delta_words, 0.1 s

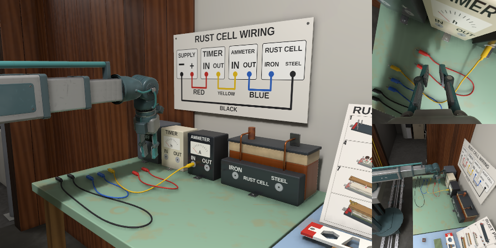R -122 260 985, 3 96 27, 94 6 -33, 24. Camera 1141, 0 16 99, 100 0 0

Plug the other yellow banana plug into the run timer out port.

R left 59 down 3 away 14 tipnear 1 ccw 11 tipleft 2
